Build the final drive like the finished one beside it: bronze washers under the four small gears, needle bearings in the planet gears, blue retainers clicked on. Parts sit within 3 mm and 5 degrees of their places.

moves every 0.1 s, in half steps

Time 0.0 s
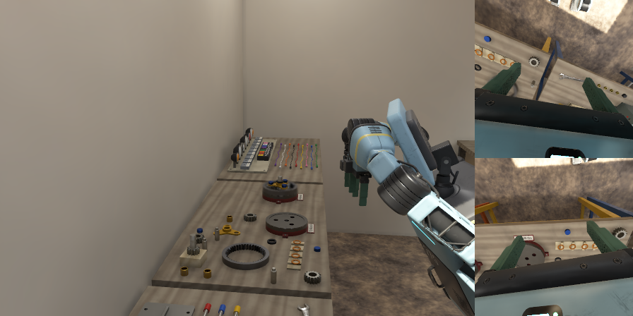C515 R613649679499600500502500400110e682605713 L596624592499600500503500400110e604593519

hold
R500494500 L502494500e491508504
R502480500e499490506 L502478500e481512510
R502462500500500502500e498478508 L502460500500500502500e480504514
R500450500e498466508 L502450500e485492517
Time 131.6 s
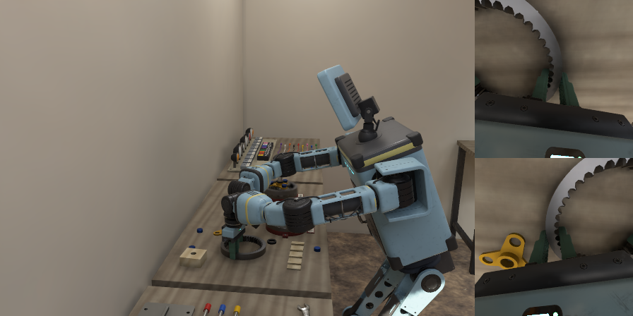C515 R505705693500600500516500401019e556641750 L499704655500600500458500409019e552641600

hold
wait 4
R500494500 L500494498
R502482500e499484506 L500482500
R508460508e499472520 L506460508
R519436521 L518436519
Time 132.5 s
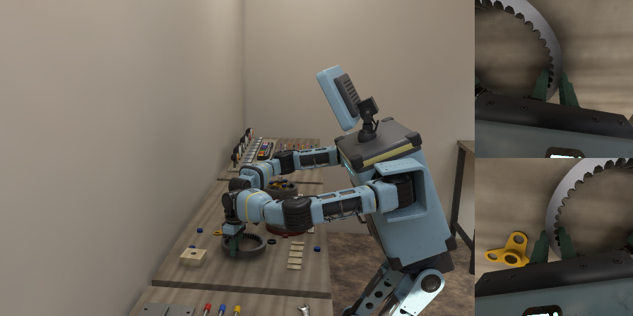C515 R505701694500600500515500401019e556639752 L500700656499600500459500409019e552639599

R534432537498500500500 L531430534
R544434548 L540434545500502498500
R549444553499500498500 L545442552
R552450556 L549448553500502498500
R554456557500500498500 L550454556
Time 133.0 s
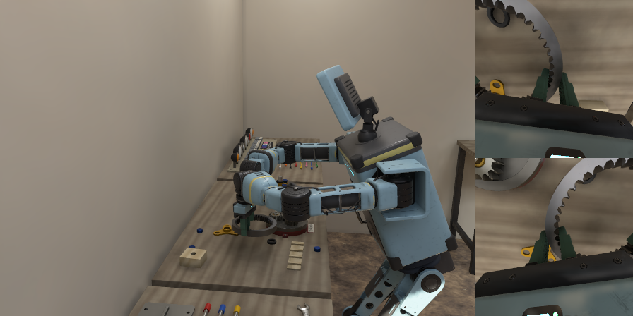C515 R517686707499600500514500401019e561632770 L511685669500600499458499409019e551632603

R555456559500500498500e531478567 L550456556502504500500
R555458559e535476566 L552456558
R555458559499500496500e539480565 L552456556
R555458559e542482562 L550456558500504498500
R554458559e543482558 L550456558
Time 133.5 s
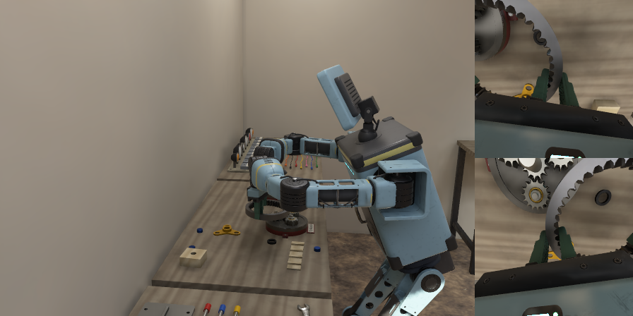C515 R530677721499600500512500401019e571627787 L524676683500600499457499410019e550627611

R554460557500500498500e546482557 L552456556
R556460557e550484556 L552456556
R555462559e556486555 L552460558502504500500
R557472561e559492552 L553468560
R556496557499500496500e560500548 L552492558
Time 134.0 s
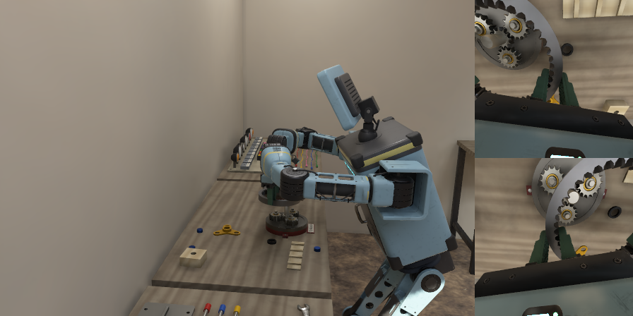C515 R546668738498600500511500401019e585624803 L539667701500600499455499411019e551623624

R549526551e559510544 L545524550
R538552538e550518533 L534550537
R525570523500500498500e534526521 L521566524502504500500
R516570512e520526511 L511568513
R507560506e509522504 L507558506
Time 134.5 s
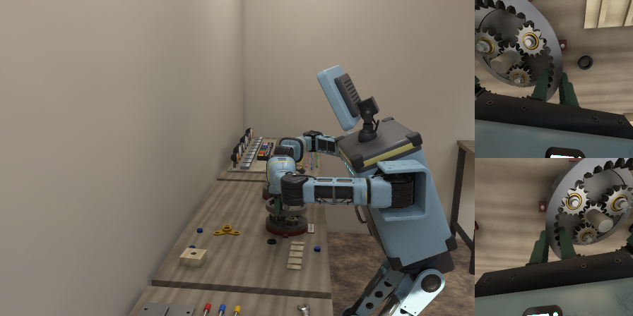C515 R554684746499600500510500400019e597629810 L546683708499600499454499411019e553630632

R504538501e502514500 L502536500
R502516499e500508500 L500514500
Re498500500
R500496500499498498500
hold
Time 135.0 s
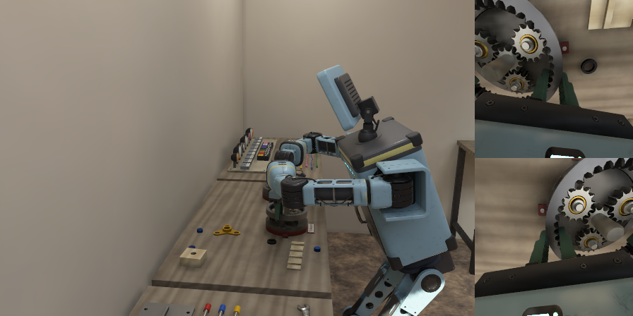C515 R554688746499600500510500400019e597631810 L546687708500600499454499411019e553633632

hold
R502498499499500496500 L500496500502502499500
R504500501499500494500 L500500500503504495500
R504504501499500494500 L500504502
R502506500 L500506500
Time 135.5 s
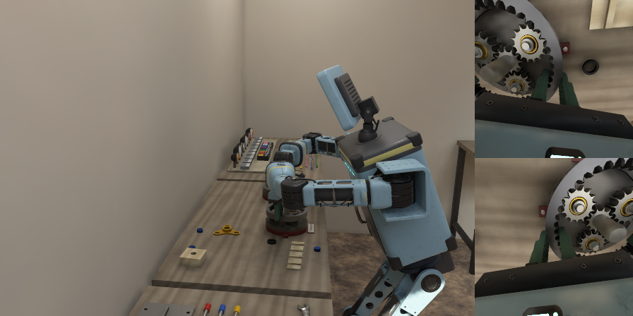C515 R554689746501600501509501400019e597631810 L546688709502600499453500412019e553634633

R500508500 L500506500
R500506498 L500504498
R500506498 L500504498
R500508498 L500506498
R500508500 L498506500
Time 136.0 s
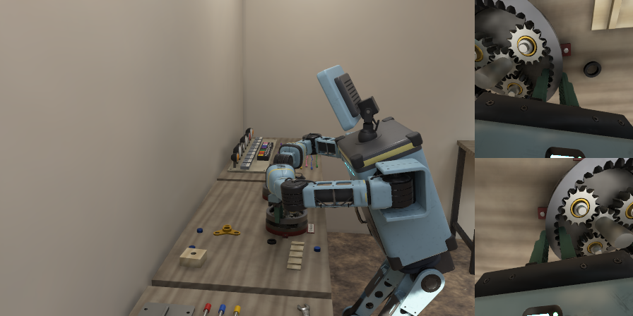C515 R554692746501600501509501400019e597632810 L546691709502600499453500412019e553636633

R500506500 L498506500
R500506500 L500504500
R500508498 L500506498
R500508498 L500506498
R500508498 L500506498
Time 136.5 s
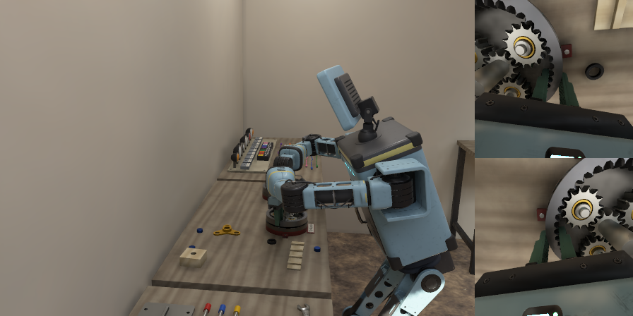C515 R554695746501600501509501400019e597633810 L546695709502600500453500412019e554637633

R500506500 L500504500
R500506500 L500504500
R500504500 L500502500
R500502498 L500502498
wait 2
R500496500500500500500 L500496500500500500500
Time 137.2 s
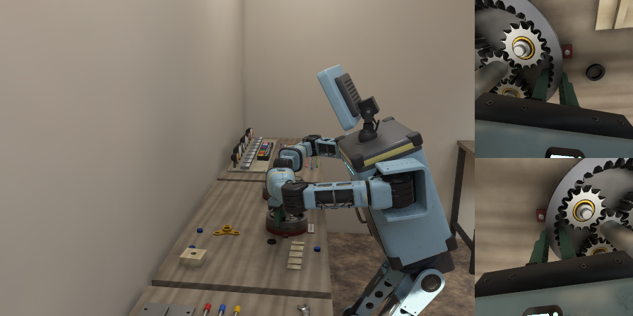C515 R554696747501600500509500400019e597634810 L546696709502600499453500412019e554638633

hold
hold
hold
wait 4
R502500500500500500510 L502500500500500500510
R502500500500500500507 L502500500500500500507
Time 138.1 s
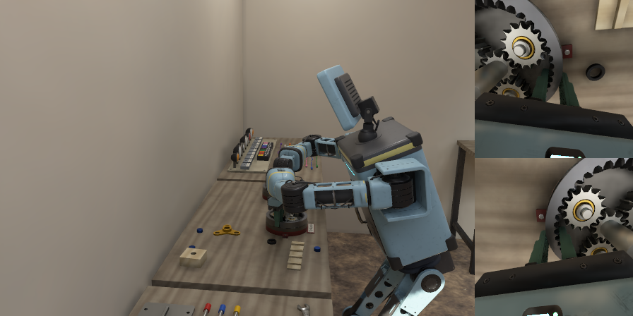C515 R554696747501600500508500400026e597634810 L546696709502600499453500412026e554638633

hold
R500500500 L500500500
R500496500 L500496500
R500480500500498498500 L498482500502502499500
R497458497 L499462498
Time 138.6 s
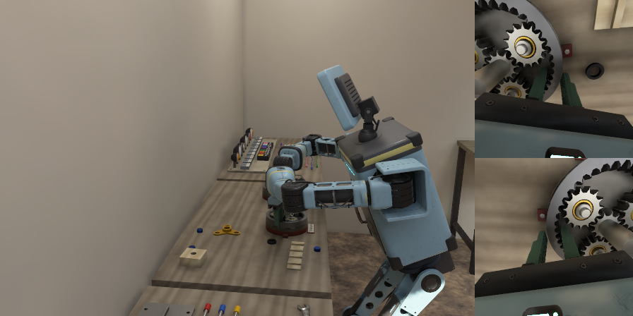C515 R554694747502600500509500400026e597633810 L546694709502600500452501412026e554637633

R480436491500494500500 L504436493
R463426483500490500500 L512424484
R439444471500488500500 L529446464
R417470461500486500500 L546480446500500500500
R408494457500484500500e428496443 L553510435
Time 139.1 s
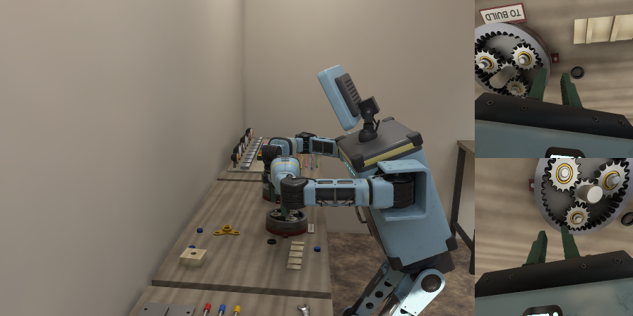C515 R542680741502600500518500402026e586630803 L552681702502600500452501412026e551631625

R406510456501484502500e432498440 L556528431500500500500
R406516456501484502500e436504435 L560536430
R406518456500484502500e443506432 L560534430
R406518456500484502500 L560534430
R405520458499484504500 L560534432500502500500
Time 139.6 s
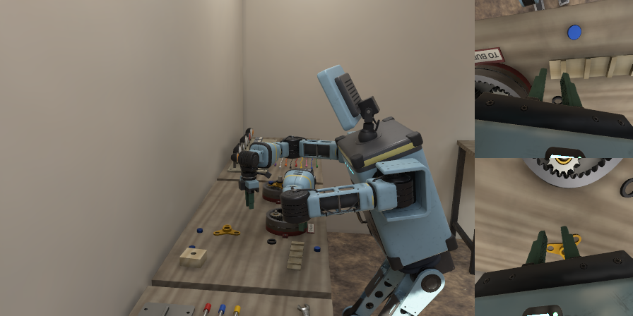C515 R514684727502600500534500406026e569630785 L569690681501600500452501412026e551636607

R407524459499484504500 L558536434
R409530459500484502500 L552536439498500501500
R417542461500482502500 L538536456
R430554468499484504500 L521534474
R453556480499486504500 L509520490
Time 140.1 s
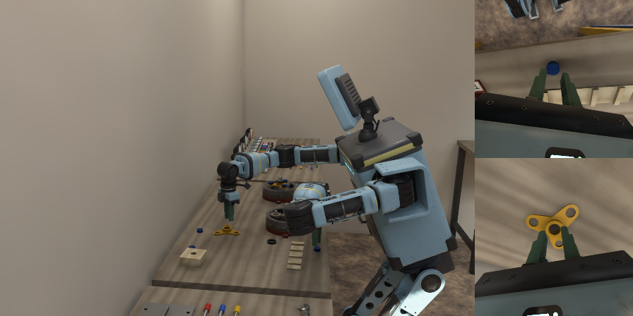C515 R492694717501600499548499412026e558635761 L579700669500600500452500412026e553642597

R477548492501488502500
R492528500501494502500
hold
L500500500
hold
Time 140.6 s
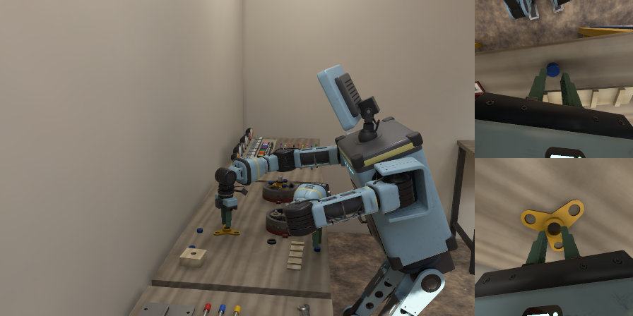C515 R491699717500600500552500414026e557638757 L579700669500600500452500412026e553643597

R500502500500500500526
hold
hold
hold
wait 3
R502506500
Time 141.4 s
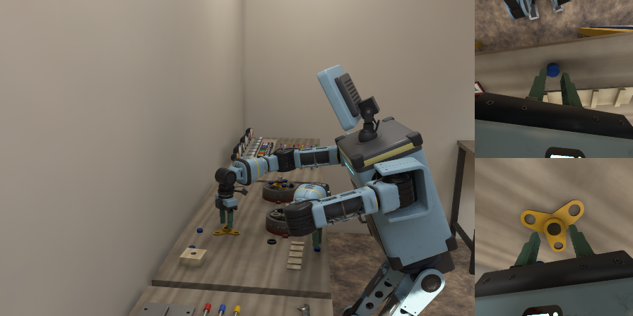C515 R491699717500600500552500414052e557638757 L579700669500600500452500412026e553643597

R502512500
R502520500e500502500
R500522500
R500518500
R500512500
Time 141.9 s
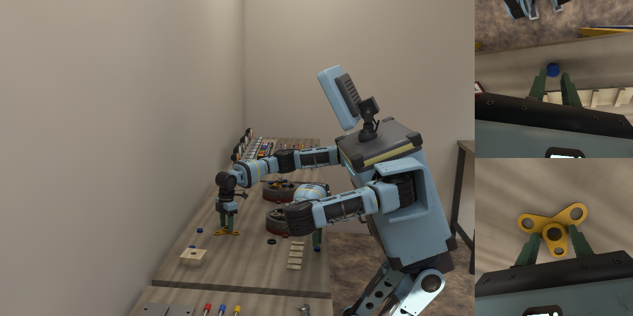C515 R491704717500600500552500414052e557639756 L579700669500600499452500412026e553643597

R500506498
hold
hold
R500500500500500500460
R500500500500500500460
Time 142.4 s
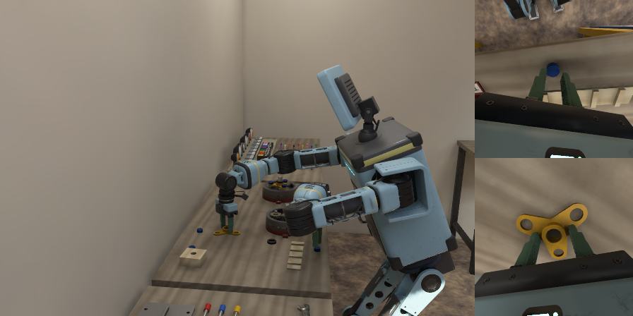C515 R491705717500600500552500414044e557640756 L579700669500600500452500412026e553643597

R500500500500500500460
R500500500500500500460
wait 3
R502486500500504500500
R508468502500512500500
R528448505500518500500
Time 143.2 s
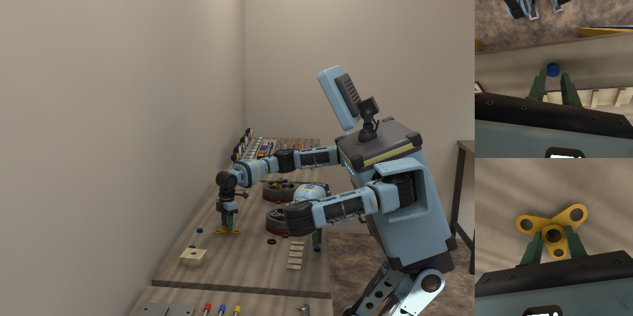C515 R491703717500600500550500413039e557638758 L579700669500600499452500412026e553643597

R555436510500522500500
R577436513500524500500
R589446514498524500500e530476579
R595454515499524498500e533478574
R595456515500524498500e535482566
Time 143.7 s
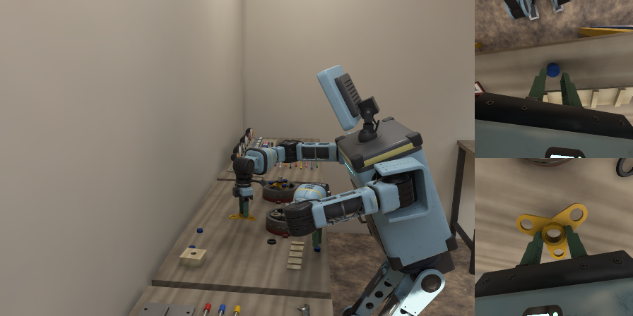C515 R512687720499600499528500404039e564632778 L579700669500600500452500412026e553643597

R598458514500524498500e537484561
R598458514500526498500e536484554
R598458514500526498500e535484550
R597460516500524498500e536484546
R597464516498524500500e538486545
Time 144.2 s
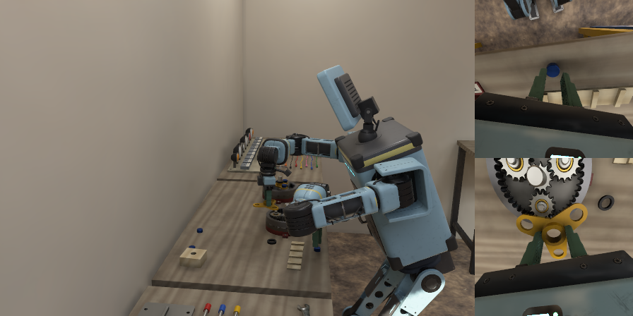C515 R535677723499600500507500400039e574628792 L579700669500600500452500412026e553643597

R597470516500524500500e537486540
R582490512500522498500e530496530
R554510507499520498500e522504520
R528518503499514498500
R510510500
